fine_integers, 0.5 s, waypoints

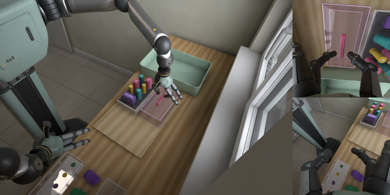R 424 -158 253, -38 68 -63, 87 49 1, 52, tips 0 -35 145, 23 103 129, 0 34 146, -23 101 131. L 649 316 147, 6 -1 -100, -99 10 -6, 27, tips 0 25 144, 23 -100 132, 0 -19 145, -23 -101 130. Base. Camera 859 -334 923, -27 58 -77, 88 47 4
42391,-15825,25271,-11616,-20023,-5644,5217,0,-3550,14456,2303,10303,12867,0,3437,14625,-2303,10078,13087,64943,31613,14696,-20774,23003,-734,2702,0,2541,14421,2303,-9997,13159,0,-1931,14504,-2303,-10091,13042,0,0,0

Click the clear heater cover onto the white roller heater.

42380,-15824,25268,-11611,-20020,-5650,5320,0,-3636,14458,2303,10295,12875,0,3459,14630,-2303,10295,12941,64787,31134,14150,-20771,22973,-747,2620,0,2212,14481,2303,-10279,12881,0,-2120,14623,-2303,-10311,12937,14,-9,-4
